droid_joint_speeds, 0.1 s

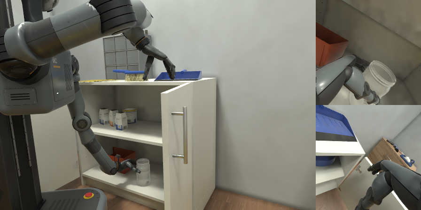R joints 99 40 -66 97 -110 92 -103, 500 76 812, 0 0 -100, 100 0 0, 96, tips 17 -13 122, 29 106 123, 6 107 125, -18 107 121. L joints 2 6 16 25 19 43 71, 392 453 210, 91 -13 -40, -15 -99 0, 78, tips 16 2 124, 28 -93 126, 6 -92 125, -16 -89 121. Torso joints 334. Camera 411 -811 834, 9 98 -16, 99 -10 -3

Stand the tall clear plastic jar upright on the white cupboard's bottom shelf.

[-0.01, -0.01, -0.01, 0.00, -0.01, -0.01, 0.00, 0.00, 0.000, 0.000, 0.000, 0.000, 0.000, 0.000, 0.000, 0.000, 0.000, 0.000, 0.000, 0.000, 0.02, 0.04, -0.16, -0.07, 0.19, 0.05, -0.04, 0.34, 0.000, 0.000, 0.000, 0.000, 0.000, 0.000, 0.000, 0.000, 0.000, 0.000, 0.000, 0.000, -0.013]
